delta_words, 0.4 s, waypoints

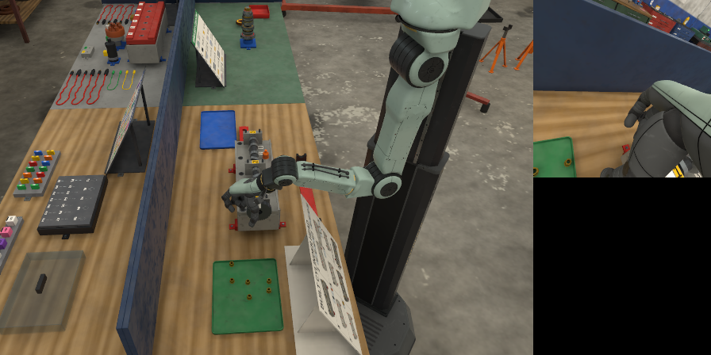R -65 1042 963, -8 99 -11, -81 0 59, 42, tips 20 11 148, 21 91 134, 8 53 90, -14 48 79. Base. Camera 1247, 1 67 74, 100 -2 0

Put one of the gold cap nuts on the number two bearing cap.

R left 20 down 41 near 55 tipaway 3 cw 24 tipright 4 close 20t502517481i502489497m500500499r500500500 B500500500
